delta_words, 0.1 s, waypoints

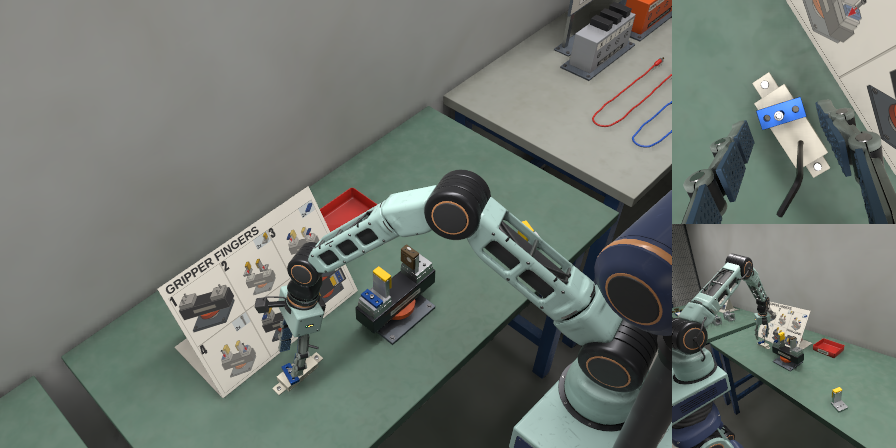R -180 1345 861, -22 97 -12, -42 2 91, 62. Base. Camera 1426, -4 73 68, 100 6 0

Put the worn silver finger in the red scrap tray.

R right 28 up 80 away 42 cw 25 tipright 8 open 3 B500500500
